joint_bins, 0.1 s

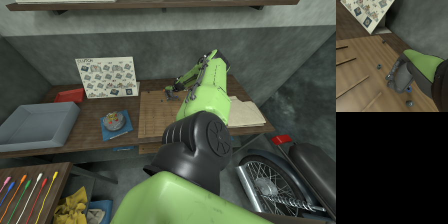R joints -55 89 71 5 122, 339 -652 41, 7 12 -99, 82 -57 -1, 1, tips 18 34 106, 19 56 108, 7 44 65, -10 42 58. Torso joints 780. Base. Head -66 52. Camera 81 -69 678, 25 -56 -79, -91 -41 0

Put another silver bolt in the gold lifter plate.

128 128 128 128 128 0 128 128 128 128 128 128 128 128 128 128 128 128 130 128 128 128 128 128
